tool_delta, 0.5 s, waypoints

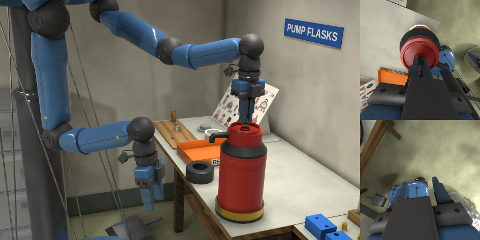R -67 620 1048, 16 99 -6, -34 0 -94, 60. L 214 407 1201, 0 100 0, -89 0 -45, 11. Base. Camera 735, 1 33 94, 100 -2 0

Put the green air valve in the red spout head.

R500500500 L500500512500500500489 B500500500
